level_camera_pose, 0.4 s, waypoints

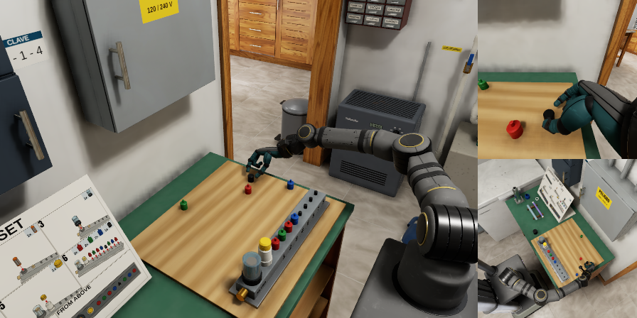R 32 715 967, -53 71 -47, -63 4 78, 19, tips 13 17 104, 13 61 106, 6 37 62. Base. Camera 1579, -1 57 82, 100 2 0
R508679492447571453437504578019t500500500i500500500m500500500 B500500500

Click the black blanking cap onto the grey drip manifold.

R507682491
